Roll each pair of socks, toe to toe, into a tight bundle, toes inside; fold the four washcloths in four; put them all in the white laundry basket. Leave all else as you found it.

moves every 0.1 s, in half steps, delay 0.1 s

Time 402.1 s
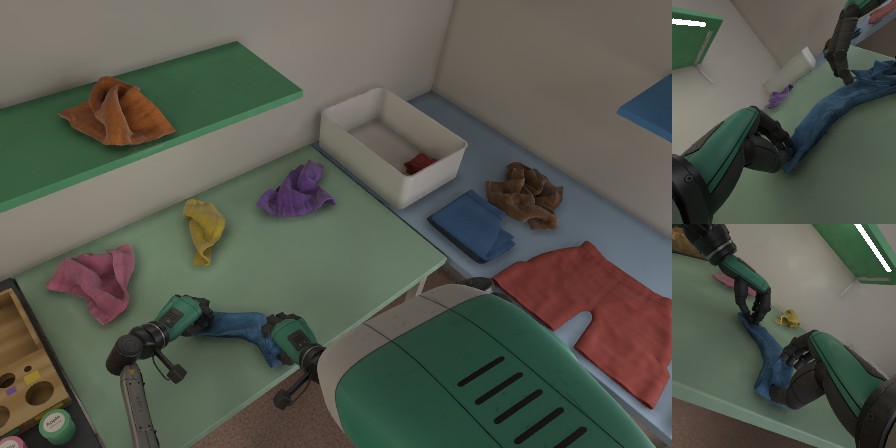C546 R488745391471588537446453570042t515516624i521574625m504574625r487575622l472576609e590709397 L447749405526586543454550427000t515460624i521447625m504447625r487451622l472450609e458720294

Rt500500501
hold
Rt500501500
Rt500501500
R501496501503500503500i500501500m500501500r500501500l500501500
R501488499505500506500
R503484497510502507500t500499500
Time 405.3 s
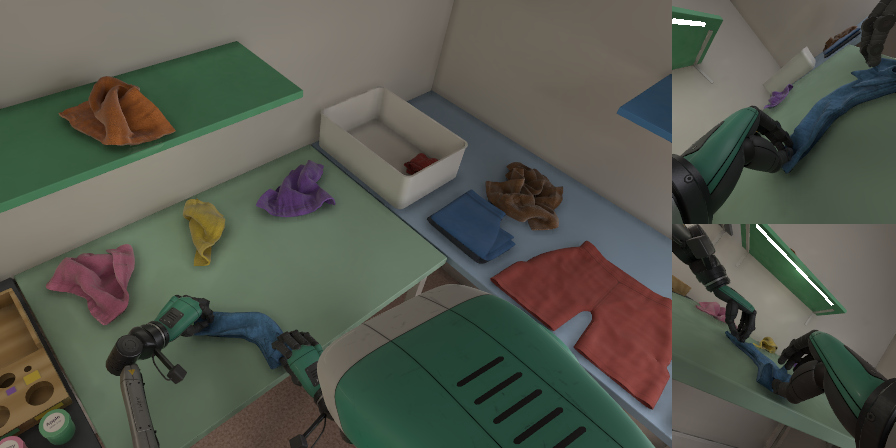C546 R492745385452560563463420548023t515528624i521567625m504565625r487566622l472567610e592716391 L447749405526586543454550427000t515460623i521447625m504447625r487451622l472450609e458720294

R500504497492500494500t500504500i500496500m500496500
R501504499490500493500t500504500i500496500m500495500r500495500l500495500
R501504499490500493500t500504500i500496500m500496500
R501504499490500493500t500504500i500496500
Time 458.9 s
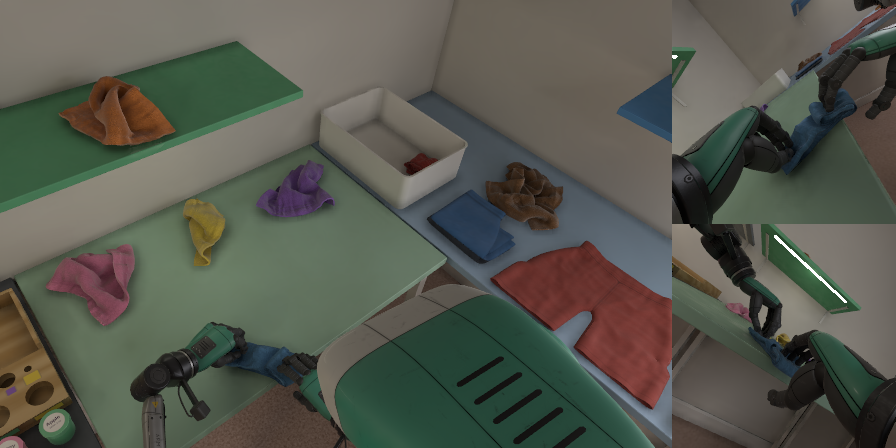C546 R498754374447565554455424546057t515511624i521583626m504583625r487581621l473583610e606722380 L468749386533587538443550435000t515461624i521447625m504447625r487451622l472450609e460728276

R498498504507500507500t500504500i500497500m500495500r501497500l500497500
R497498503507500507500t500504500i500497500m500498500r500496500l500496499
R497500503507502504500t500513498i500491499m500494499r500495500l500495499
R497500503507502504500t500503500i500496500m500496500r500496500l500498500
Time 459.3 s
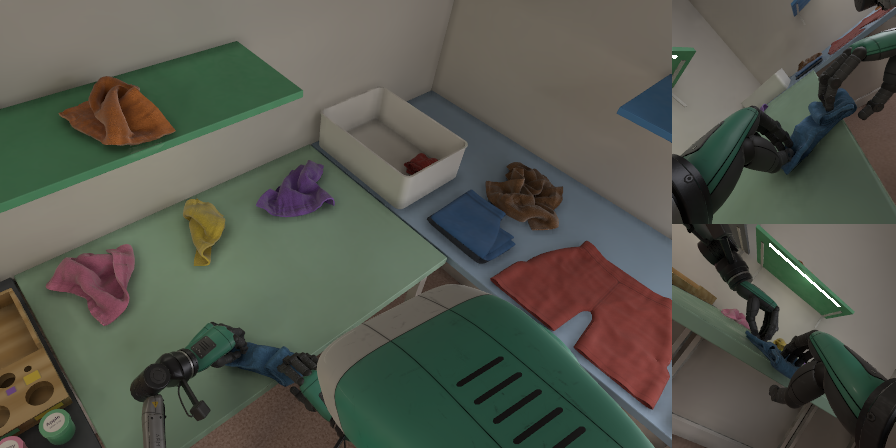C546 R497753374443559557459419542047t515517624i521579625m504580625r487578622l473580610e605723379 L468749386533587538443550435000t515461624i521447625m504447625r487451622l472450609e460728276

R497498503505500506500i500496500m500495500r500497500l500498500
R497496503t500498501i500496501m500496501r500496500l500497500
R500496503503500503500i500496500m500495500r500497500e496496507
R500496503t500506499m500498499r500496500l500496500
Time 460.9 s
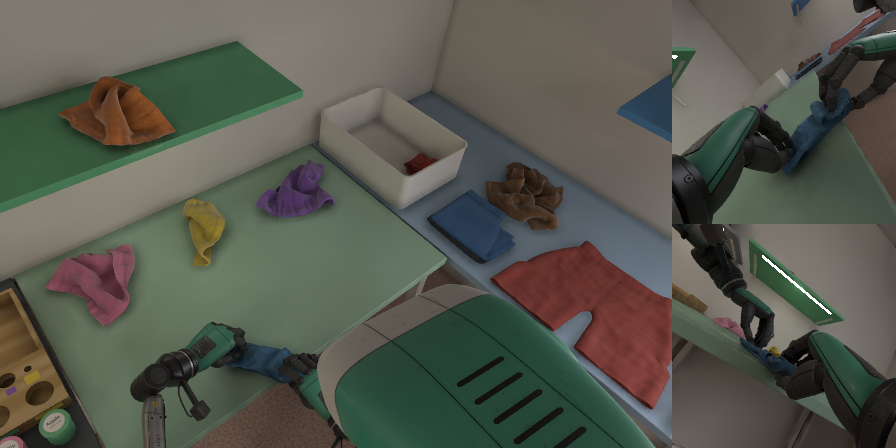C546 R496751376440551562465414537008t516540621i521563624m504565624r487562622l472564609e603723380 L468749386533587538443550435000t515461624i521447625m504447625r487451622l472450609e460728276

R499498501499500499500r500498500
R499498501499500499500t500505499i500494499r500498500l500499500
R499496501499500499500m500497499r500498500l500499500
R499496501499500499500t501506498i500493498r500498499l500498500
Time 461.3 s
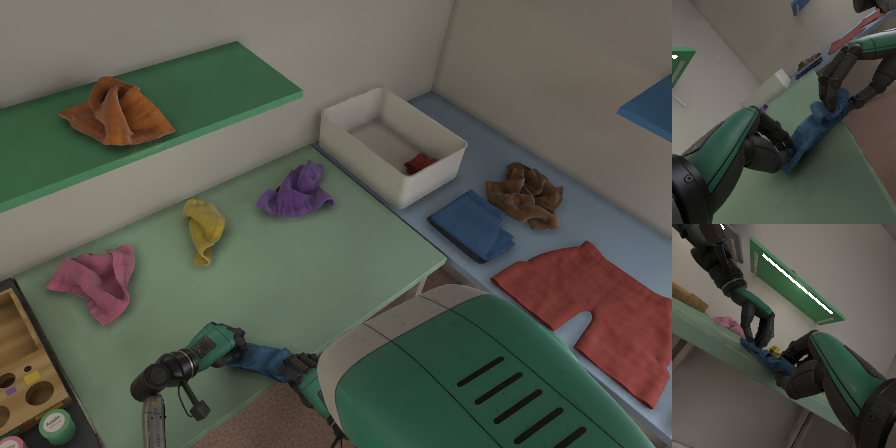C546 R495751376441552561464415538007t516540622i521562625m504564625r487560622l472562609e603723380 L468749386533587538443550435000t515461624i521447625m504447625r487451622l472450609e460728276

Rm500497499r500497499
Rt501507498i499493498
hold
hold
Ri500492498m500497500l500499500
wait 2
Rt500508498m501496499r501498500l500499500
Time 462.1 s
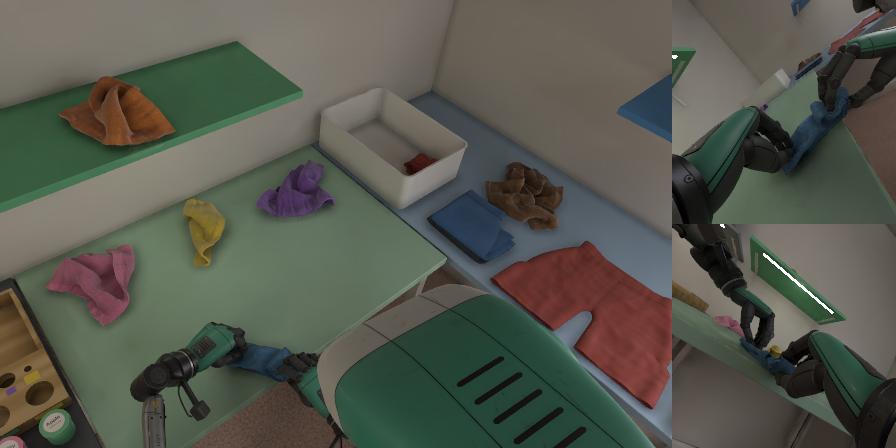C546 R495750376441553561463415538005t516540623i521561626m504561625r487557622l472558609e603722380 L468749386533587538443550435000t515461624i521447625m504447625r487451622l472450609e460728276

Rt500508497i499492497
Ri499491497l500499500
Rr500498500
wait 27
R497494503490496490500
R496488504481494480500
R497484506477494475500
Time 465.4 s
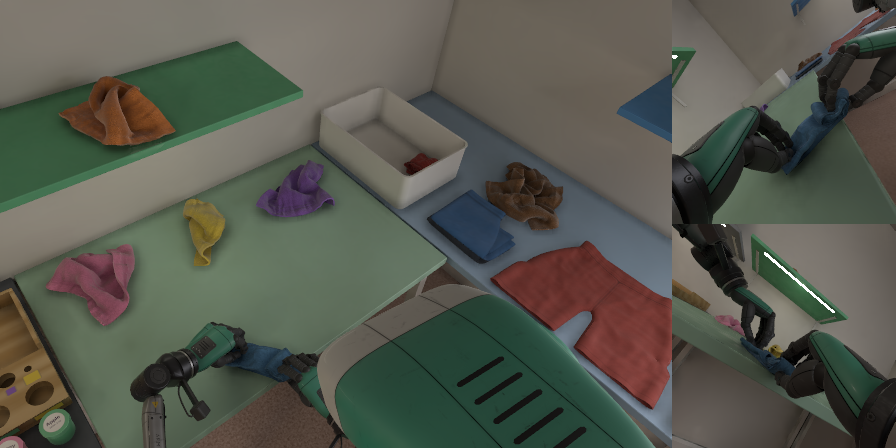C546 R495750376442556559460417540005t516540622i521561625m504561625r487556622l472558609e604722381 L468749386533587538443550435000t515461624i521447625m504447625r487451622l472450609e460728276

R496482504474494475500
R496482504475492476500t501509497
R494484503475492476500e496478525
R494486505478492477500 L500498500
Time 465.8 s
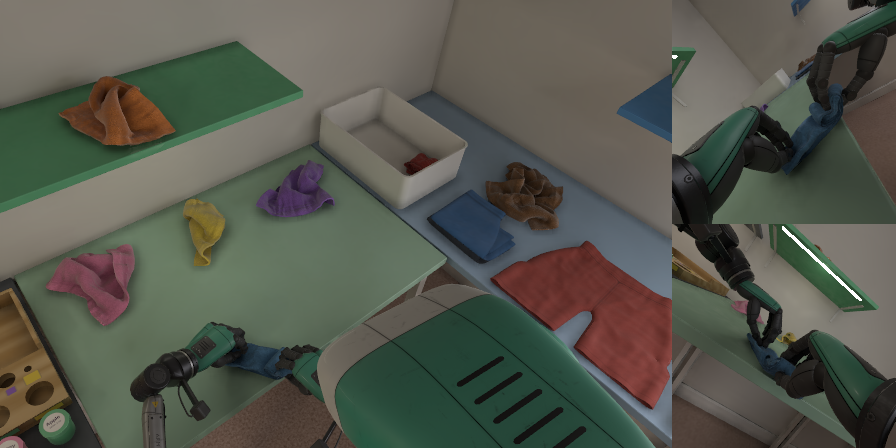C546 R494748377452575545444434551005t516540623i521560625m504561625r488556622l472558609e606718385 L468749386533587538443550435000t515461624i521447625m504447625r487451622l472450609e460728276

R493488504481492477500 L499496499
R493490504482492478500 L499494499
R493492504482492478500 L499494499
R494492505482492478500 L499494499
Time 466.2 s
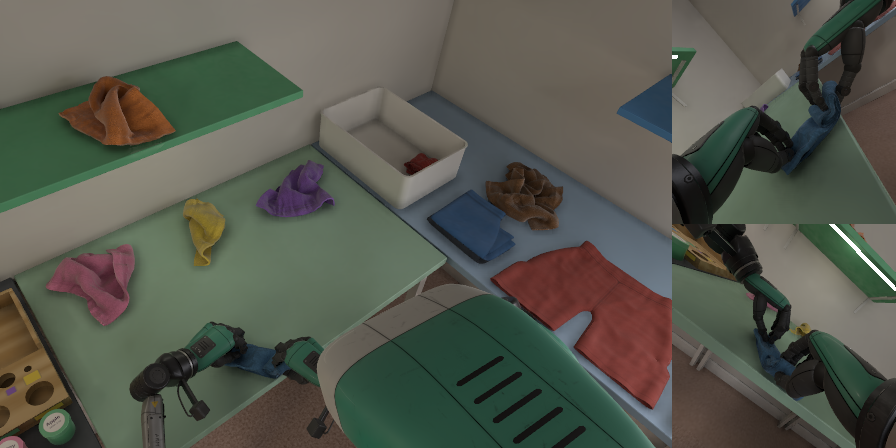C546 R493746377464588530432453556005t516540623i521560625m504560625r488556622l472558609e604714390 L468748386533587538443550435000t515462624i521447625m504447625r487451622l472450609e460728276

R493490507482494478500 L499494499
R491492505482494478500l500499500 L499492499t500501500i500496500m500496500r500493500l502494499
R493492504482492478500 L499492499l500490500
R493492504482492478500 L497494497r500493500l501494500
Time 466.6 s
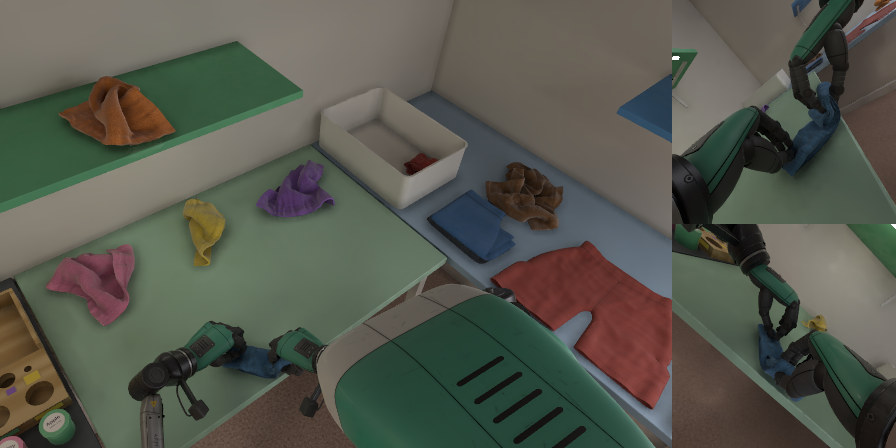C546 R492744378478596517423472557005t516540623i521560625m504560625r488555622l472558609e599711393 L467747386533587538443550435001t515462624i521447625m504446625r487450622l472449609e459727276

R491494505482492478500e468484519 L493494496m500499501r500496500l499495500
R490496507484492477500e464484520 L490490493
R490496507485490475500 L488488490
R488496505485490475500 L484488485
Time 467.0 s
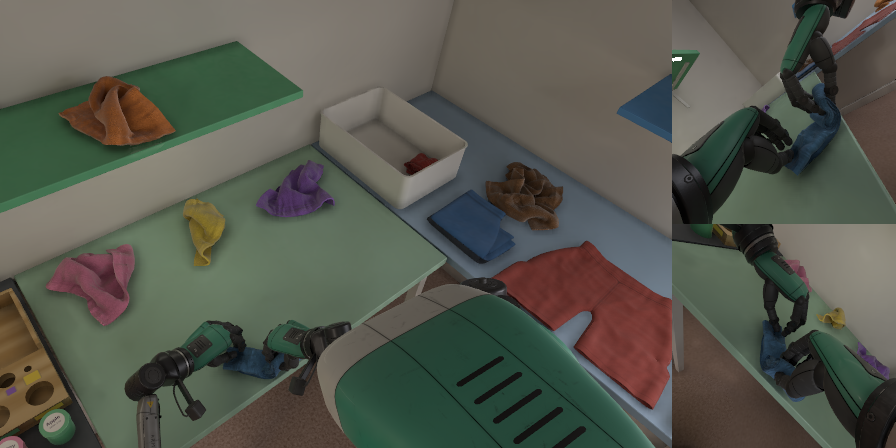C546 R491743379494600504417493555005t516539623i521560625m504560625r488555622l472557609e593708397 L466746385533587538443550435005t515463624i521443625m504443625r487443622l472441609e459727275

R488496505487490474500 L482488484
R488496505487490474500 L482488484
R490498507487490477500 L479488484
R490498507487490477500 L479488484
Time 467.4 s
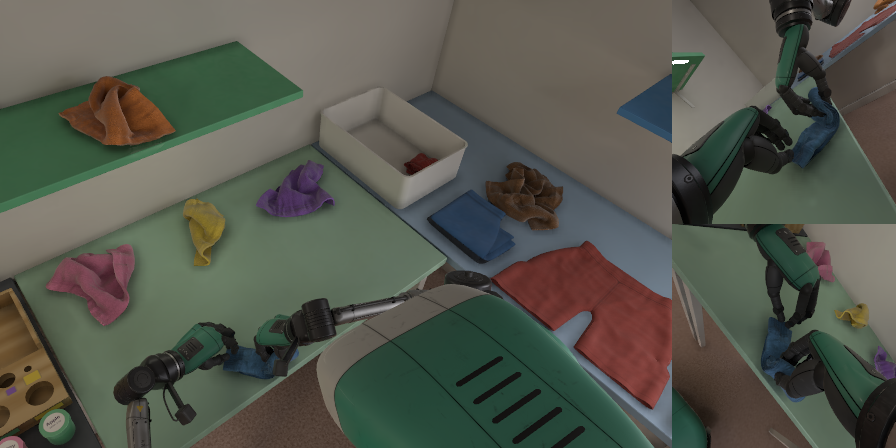C546 R489743380513599494413514548005t516539623i521560625m504560625r488555622l472557609e584706399 L463743382532587538443550435005t515463624i521443625m504443626r487443622l472440609e457726273

R488498505487490477500 L481488485
R487498507485490475500 L481488482
R487500507487488474500 L479488481
R488500505490486474500 L479490481502506496500
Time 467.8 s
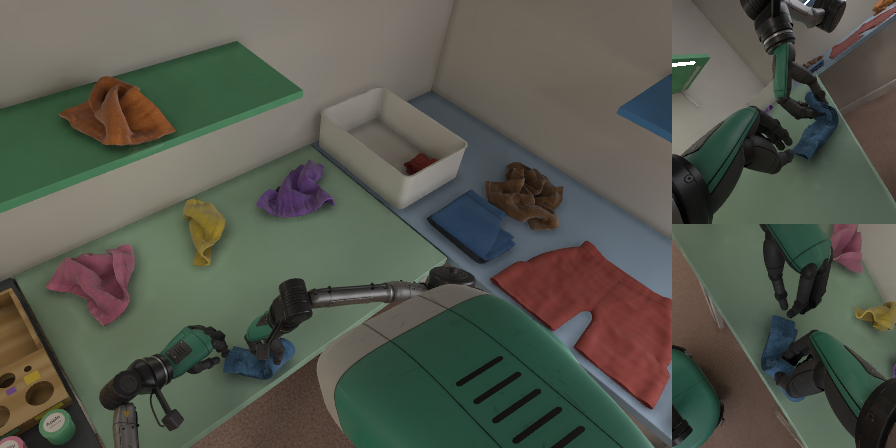C546 R487742381531594486414534539005t516539623i521559625m504560625r488555622l472557609e575704400 L458741378532587538443550435005t515463624i521443625m504443626r487443622l472440609e455725270

R488502505490486474500 L478492479504512493500
R488504505491484476500 L477492478507516493500
R488504505492484477500 L478492479507514493500
R494500503495490486500 L488496487504510496500
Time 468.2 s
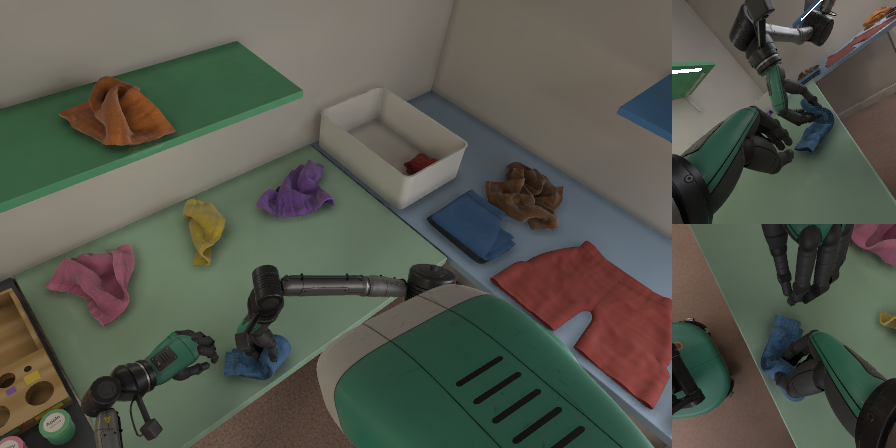C546 R486743382550585483419553526005t516539623i521559625m504560625r488555622l472557609e564702399 L454739374538584538440554441005t515463624i521443625m504443626r487443622l472440609e453724270

R497498500 L496498496
hold
hold
hold
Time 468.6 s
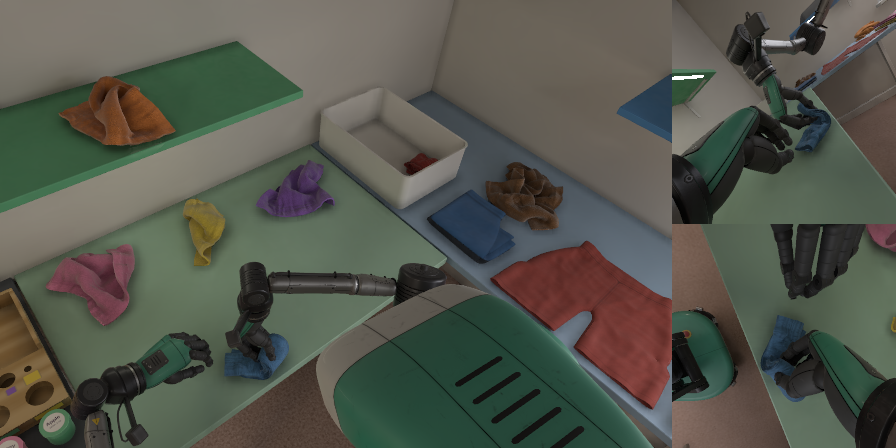C546 R485743382557581484422559522005t516539623i521559625m504560625r488555622l472557609e559701398 L452738372542583538439556445005t515463624i521443625m504443626r487443622l472440609e452723270

hold
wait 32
R497500500504500513500
R496500501508500526500t501518492i500488496m500495498
R496500501510500531500t503528486i499483493m500492497
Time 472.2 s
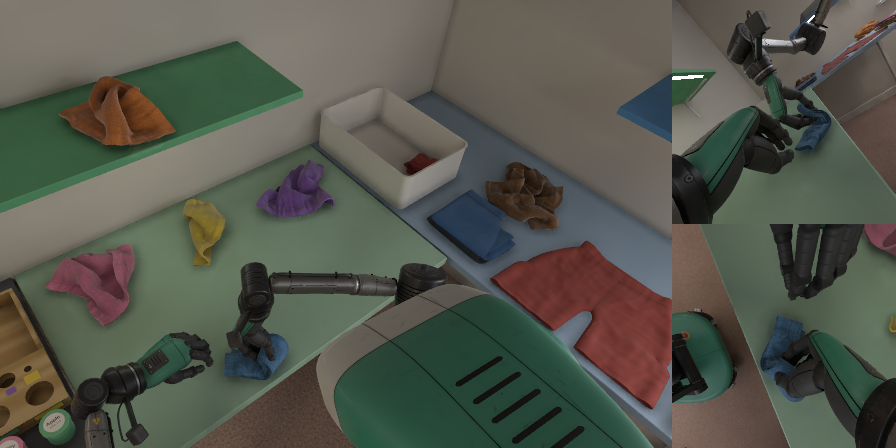C546 R484743382553583485420556522005t516539623i521559625m504560625r488555622l472557609e561701398 L452738372542583538439556445005t515463624i521443625m504443626r487443622l472440609e452723270

R493500501512502533500t503529485i499482493
R493502501509502533500m500493497r500499500e548506505
R493502501509500533500t503527487 Le506504503
R494500500509500527500t502523489i499483494r500499500l500499500
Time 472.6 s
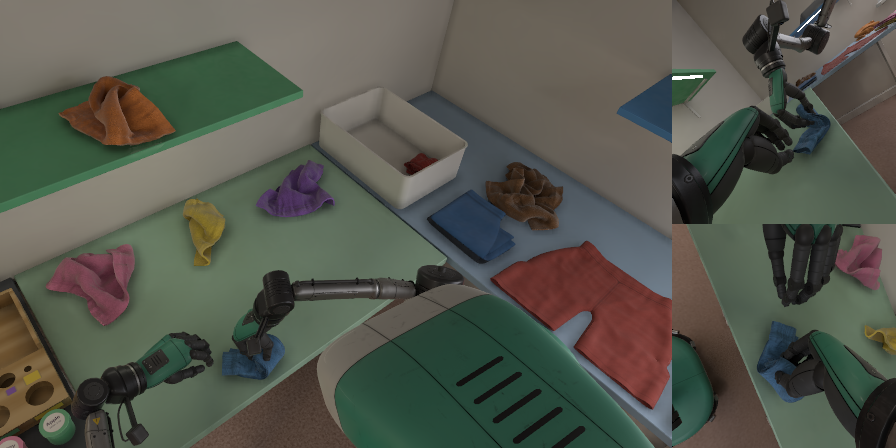C546 R482743383532594491409533526003t516541622i521560625m504559625r488555622l472557609e571704400 L452738372542583538439556445005t515463624i521443625m504443626r487443622l472440609e452723270

R499502499508500523500t502521490i499484494m501494497r500499500
R497500500506500521500t501515494i499487496m501495499r500501500l500501500
R499502501506500521500t499502499i499494498m500499500r500504500l500505500
R499500501506500521500t498492501i499500499m500502500r500507500l500507500
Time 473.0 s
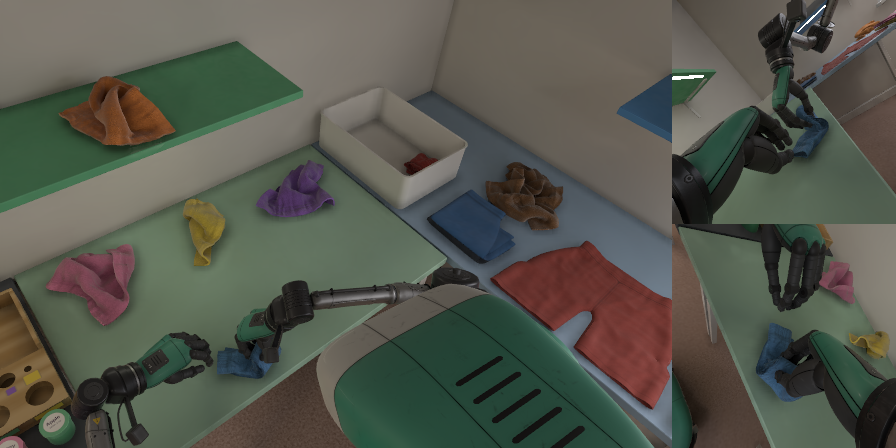C546 R480744383514599497405514527003t517542622i522561626m504559625r488554622l472556609e579706400 L452738372542583538439556444005t515463624i521443625m504443626r487443622l472440609e453723271

R499502499506500521500t498492502m500501500
R497502500506500521500t499489502i500504500m500504500r500506500l501506500
R499502501505500520500t499492501l501503500
R499500501505500520500t500491500i500505500m500505500r500505500l500505500
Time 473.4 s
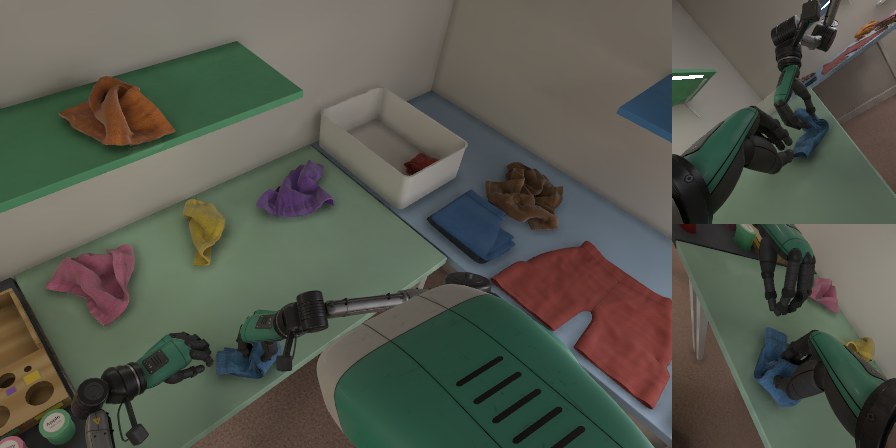C546 R479744383498600501404497527013t515533624i521561625m504561625r488562622l472564609e586707399 L452738372542583538439556445005t515463624i521443625m504443626r487443622l472440609e453723271

R497500500505500520500i500501500m500502500r500502500l500502500
R497498500505500520500t500493500i500504500m500504500r500504500l500505500
R499498501505500520500l500503500
R497500503505500520500t500494499i500505500m500505500r500505500l500505500
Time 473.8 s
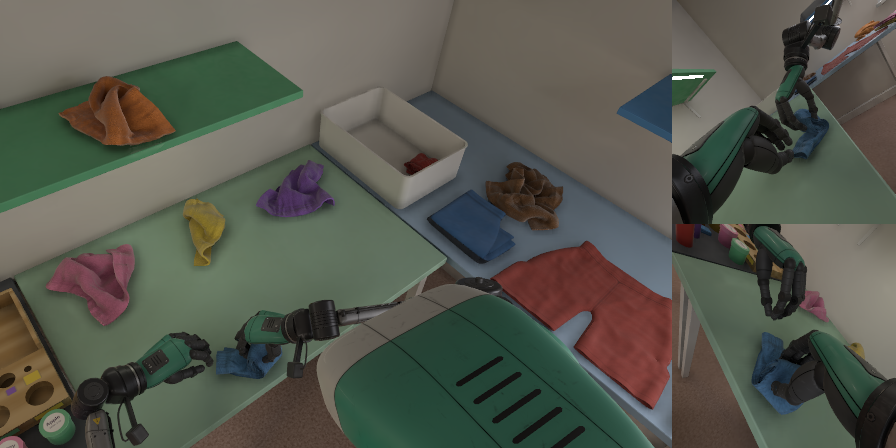C546 R478744384483598505405482527026t515524624i521565625m504566625r488566622l473568609e592709397 L452738372542583538439556445005t515463624i521443625m504443626r487443622l472440609e453723271

R496500501506500519500
R497498500505502517500t501495499i500504500m500504500r500505500l500504500
R500498500504502516500t501496500i500504500m500504500r500504500l500504500
R499496501505500514500t501496500i500504500m500504500r500504500l500504500
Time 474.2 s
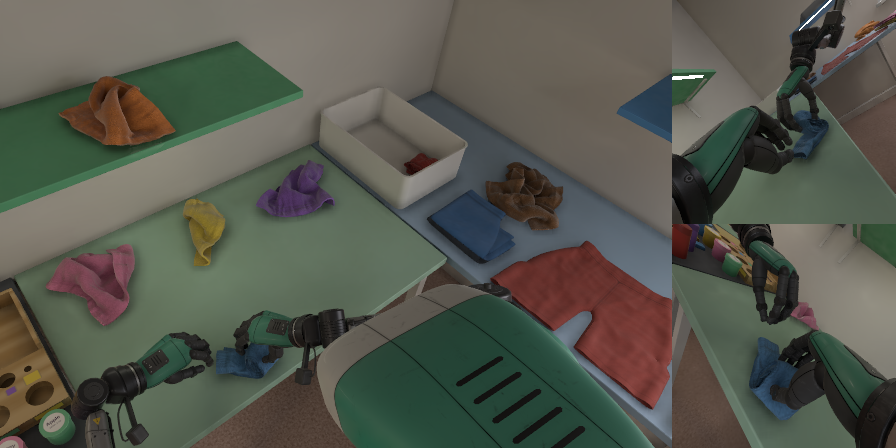C546 R477743384470595509409468526037t515518624i521571625m504571625r488571622l472573609e597711394 L452738372542583538439556444005t515463624i521443625m504443626r487443622l472440609e453723271

R499496501505500514500t500496500i500504500m500505500r500504500l500505500
R499496499504500513500t500496500i500504500r500504500
R499496499504500513500t500496500i500504500m500504500r500504500l500504500
R499496501504500513500i500503500m500503500r500503500l500503500
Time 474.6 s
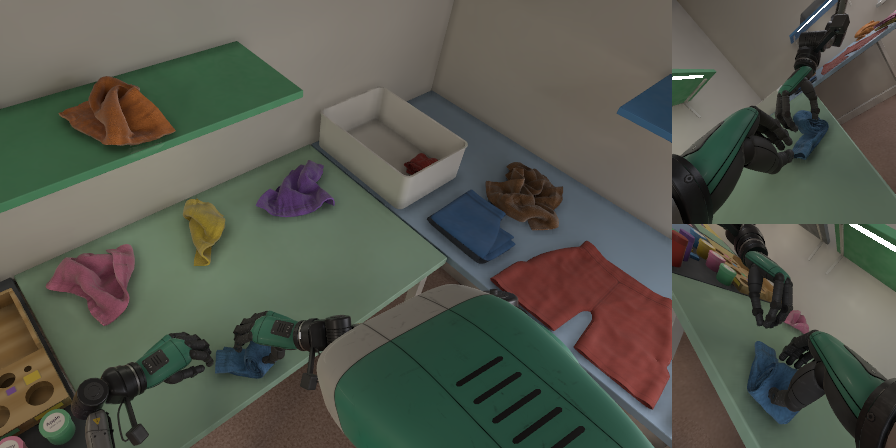C546 R477743384460591512413458525047t515513624i521576625m504576625r488576622l472579609e600712392 L452738372542583538439556444005t515463624i521443625m504443626r487443622l472440609e453723271

R499498501504500513500t500498501i500502500r500502500
R500498500503500509500t500500501
hold
Rt500502500
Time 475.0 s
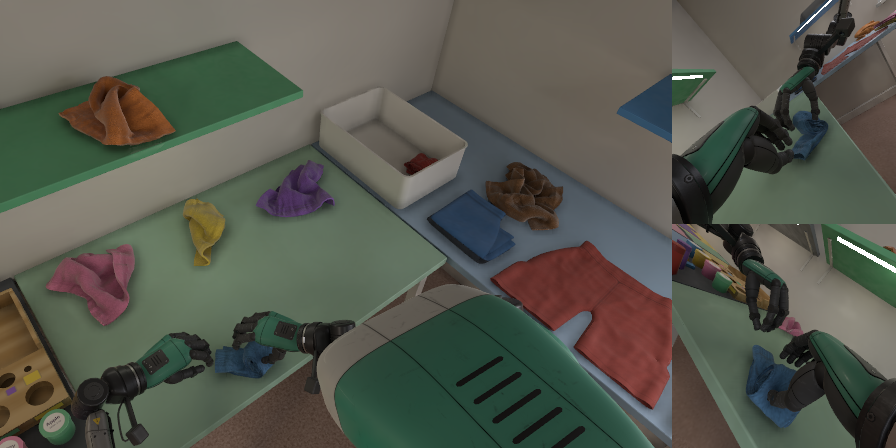C546 R476742384453587514416451524053t515511624i521579625m504579625r487579622l472581609e603714390 L452738372542583538439556444005t515463624i521443625m504443626r487443622l472440609e453723271

Rt500502500
Rt500502500
Rt500502500
hold
R503500500503502509500t500502500
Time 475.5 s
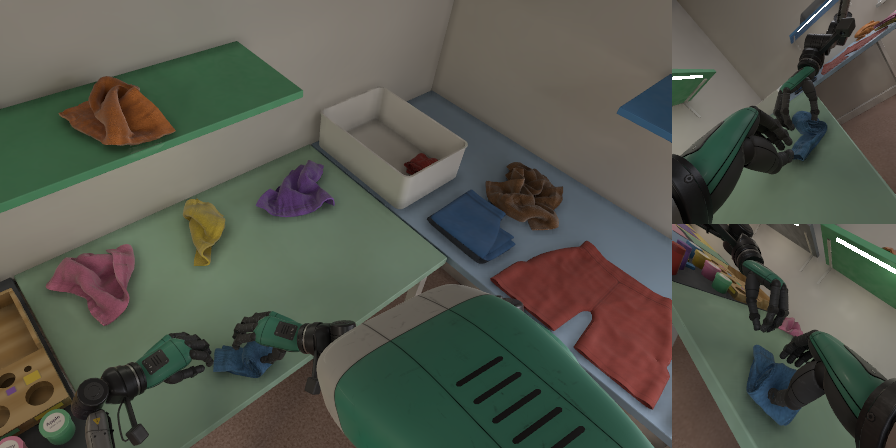C546 R476742384453587514416451524051t515513624i521579625m504579625r487579622l472582609e603714390 L452738372542583538439556444005t515463624i521443625m504443626r487443622l472440609e453723271

R507498499506504519500i500499500m500499500l500499500e522516474
R510498496508506523500r500499500
R510498496508506526500t500501500
R510496496509506527500
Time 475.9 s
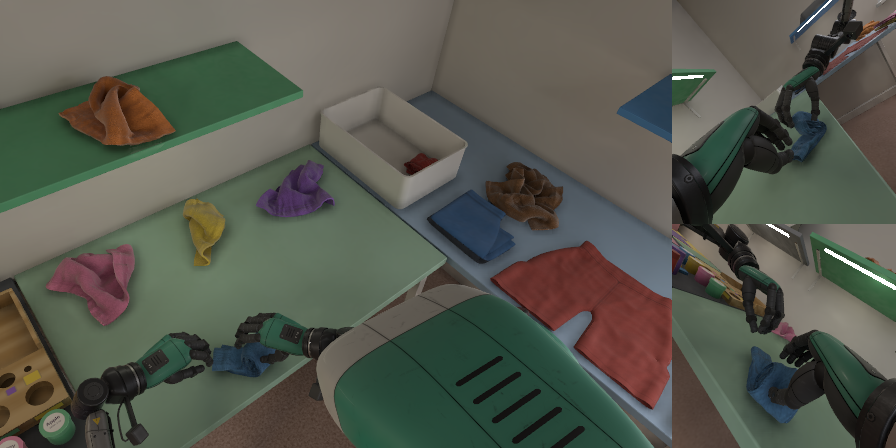C546 R477741384444581518423441524048t515515624i521578625m504578625r487579622l472581609e607717385 L452738372542583538439556445005t515463624i521443625m504443626r487443622l472440609e453723271

R510498496509506527500t500501500i500499500m500499500r500499500l500499500
R509498497508506526500
R509498497509508524500i500499500m500499500r500499500l500499500
R509500497508506520500t500502500i500499500r500494500l500495500
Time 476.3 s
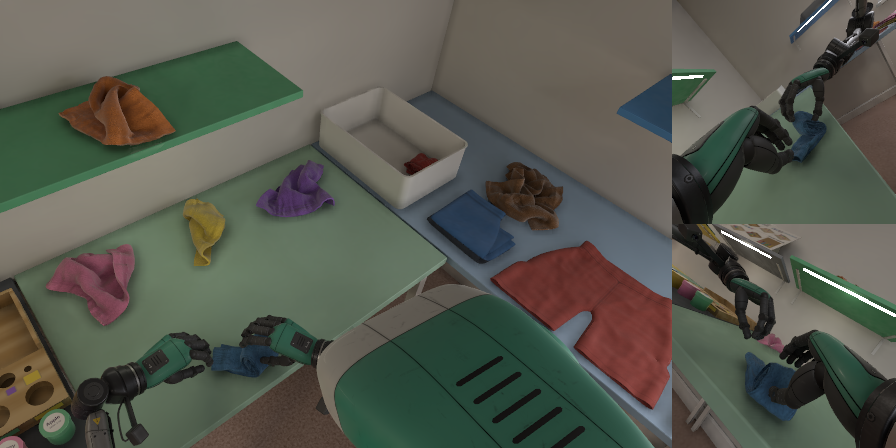C546 R479740383430568524436426523046t515516624i521577625m504578625r488578622l472580609e613725370 L452738372542583538439556444005t515463624i521443625m504443626r487443622l472440609e453723271

R509504497507506513500t500510499i500495500m500497500l500494500e501526422
R506502497504504510500t500503500i500497500m500497500r500497500l500497500e497518435
R504502499503504509500t500504500i500497500m500498500r500497500l500497500
R504500499504504507500t501512498i500493499m500495499r500496500l500496500e481520406
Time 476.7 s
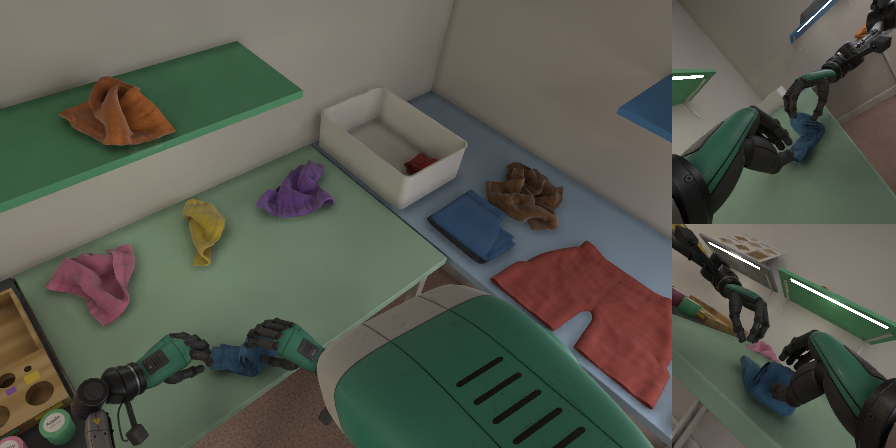C546 R480740383424558530446419522037t515522624i521574625m504575625r488573622l472575609e614732352 L452738372542583538439556445005t515463624i521443625m504443626r487443622l472440609e453723271

R504502499504504507500t500501500i500496500m500497500
R504502499504504507500t499502500i500495500m500495500r500497500l500497500
R506504497503506506500t499498501m500496500
R506504497501504504500t500505499i500497499m500499499r500497500l500497500
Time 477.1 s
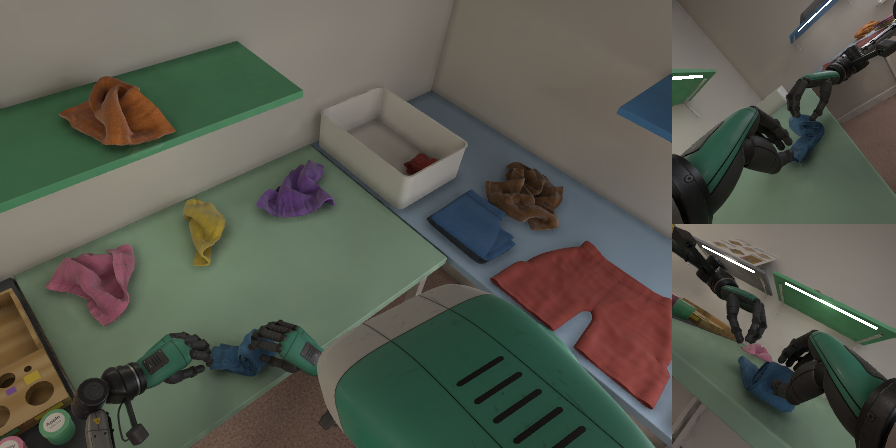C546 R481741383422554533451416521029t516526624i521569625m504571625r488569622l472571609e607735329 L452738372542583538439556444005t515463624i521443625m504443626r487443622l472440609e453723271

R503502500t500499500i500499500m500500501r500499500l500499500e496498487
Rt500502500i500499500m500499500r500497500l500497500e519502529
Rt500506499i500496500m500497500r500496500l500496500e521502535
Rt500498501i500501500m500499500r500499500l500499500e516502526
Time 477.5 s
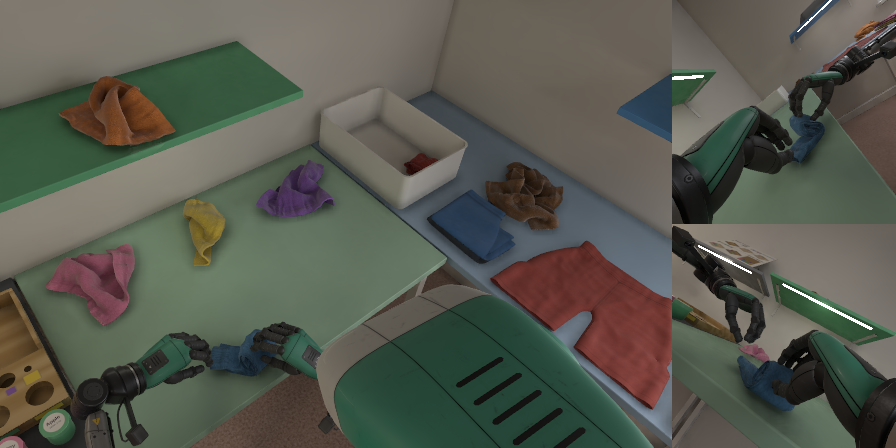C546 R482741383422552534453415521026t515527624i521567625m504569625r488567622l472569609e604735322 L452738372542583538439556445005t515463624i521443625m504443626r487443622l472440609e453723271

Rt500497500m500499500r500502500l501502500e512500519
Rt500496501r500504500l501504500e508500514
Re505500512
Rl500501500
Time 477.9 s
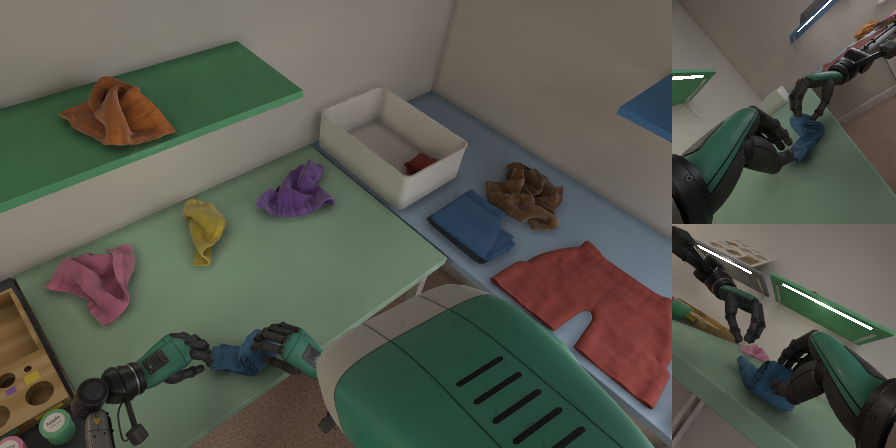C546 R482741383422552535453414521025t515527624i521567625m504567625r488567622l473569609e607735326 L452738372542583538439556445005t515463624i521443625m504443626r487443622l472440609e453723271

R500500500e505500509
Re505500512
hold
Re504498507
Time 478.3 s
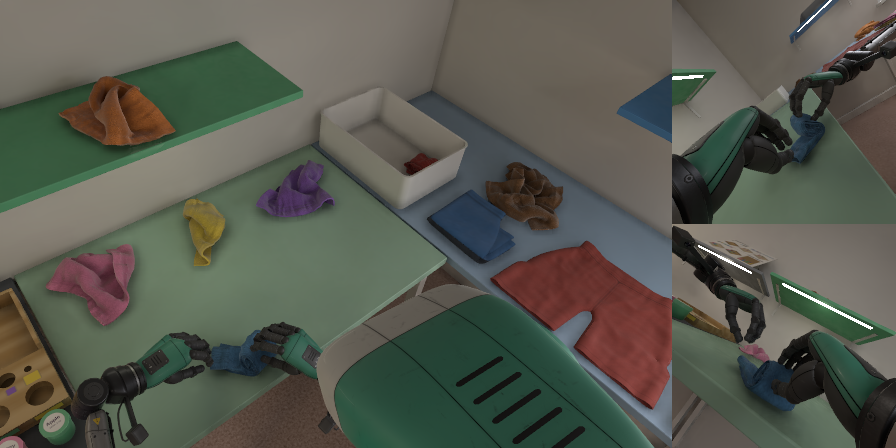C546 R482741383422552535453414521025t515527624i521568625m504567625r488568622l473570609e608735328 L452738372542583538439556444005t515463624i521443625m504443626r487443622l472440609e453723271

R500500497t500502500i500499500m500498500r500497500l500498500
R503500497501502501500t500503499m500499500r500494500l500495500
R504502496503504506500t500510497i500496499m500498499l500495500e500500492
R506502497504504507500t500503500i500497500m500497500r500497500
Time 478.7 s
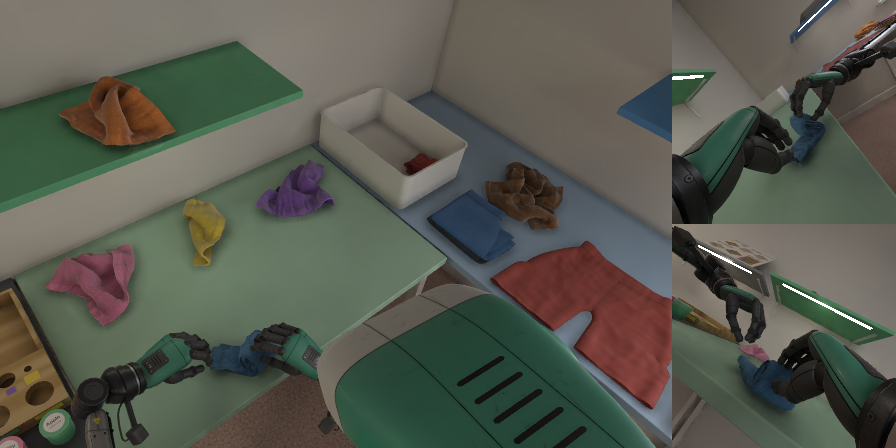C546 R482742382422551535453414521023t515528624i521567625m504566625r488565622l473568609e608735328 L452738372542583538439556444005t515463624i521443625m504443626r487443622l472440609e453723271

R504504499503504506500i500497500
R503502500497502494500t500496501i500502500m500501500r500499500l500499500
R500500500489500480500t501511497i500494499m500497499r500497500l500497500
R499496499487500474500t502522492i500489497m500494498
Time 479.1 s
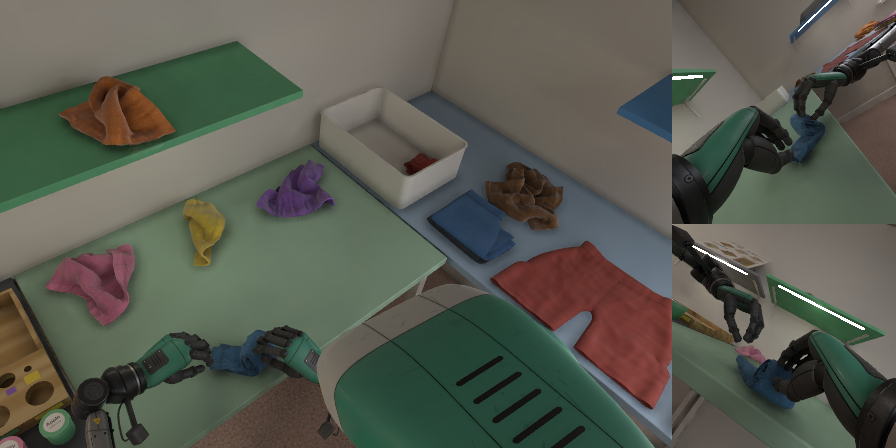C546 R483742382422550538455413522017t515531624i521564625m504564625r488562622l472565609e608734327 L452738372542583538439556444005t515463624i521443625m504443626r487443622l472440609e453723271

R499498499487500471500t503526490i499486496m500492498
R500498500487500471500t502515494r500498500l500498500e487506504
R499496501485500473500t499484506i500505502m500503502r500502500l500502500
R499498501485500473500t499483506
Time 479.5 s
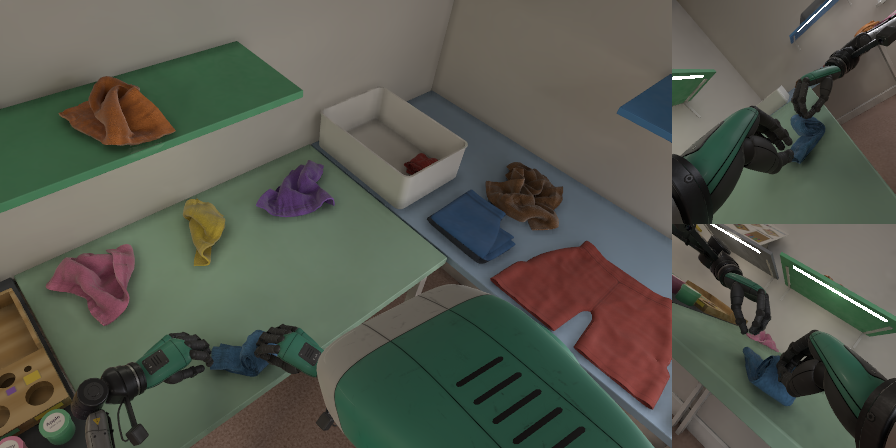C546 R483743382434568532439427530000t516549618i520557623m504557623r488559622l472562609e606735325 L452738372542583538439556445005t515463624i521443625m504443626r487443622l472440609e453723271

R497498500485498473500e479510533
R497498500487498471500e481510550
R497498500487500471500e477508557
R497500500487500471500e474508560
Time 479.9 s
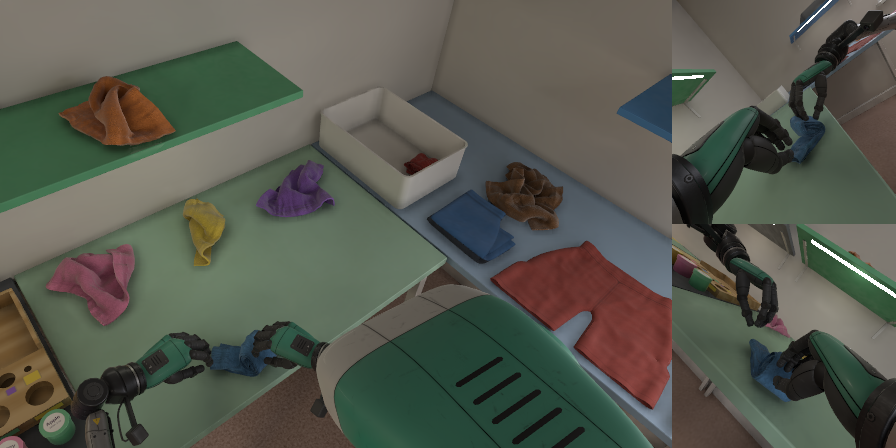C546 R483743382450583524425444536014t515533624i521561625m504561625r488562622l472564609e601737332 L452738372542583538439556445005t515463624i521443625m504443626r487443622l472440609e453723271

R497500500485500473500e471506563
R500500500491500481500
hold
hold
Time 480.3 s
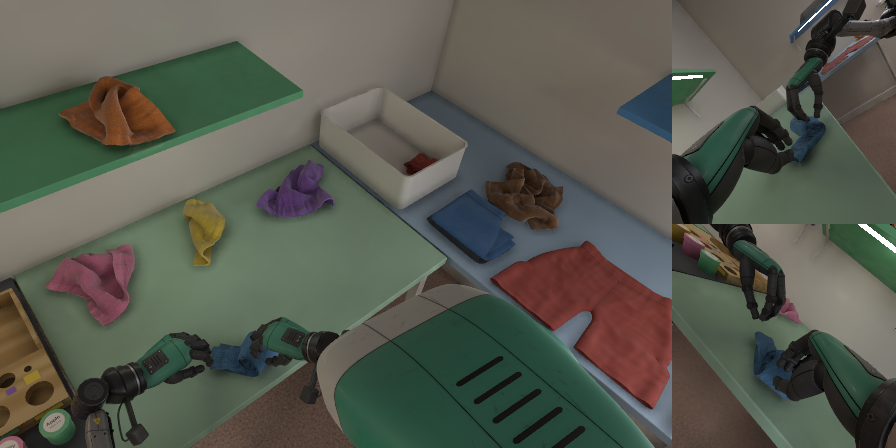C546 R483743382466592517417462541014t515532624i521562625m504561625r488562622l472564609e596738343 L452738372542583538439556444005t515463624i521443625m504443626r487443622l472440609e453723271

hold
hold
R499498501t500497500i500503500m500503500r500503500l500503500
R497496503499498499500
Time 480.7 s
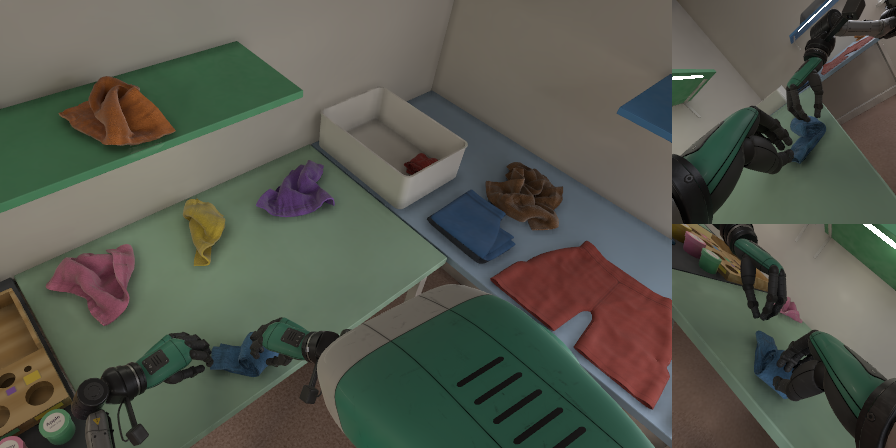C546 R483743382466593516417462541014t515532624i521562625m504561625r488562622l472564609e596738343 L452738372542583538439556445005t515463624i521443625m504443626r487443622l472440609e453723271

R496494501t500495500i500505500m500505500r500505500l500505500
R497494503t500498500i500502500m500502500r500503500l500502500
R496494501499500499500t500495500i500505500m500505500r500505500l500505500
R496494501t500498500i500502500m500502500r500502500l500502500
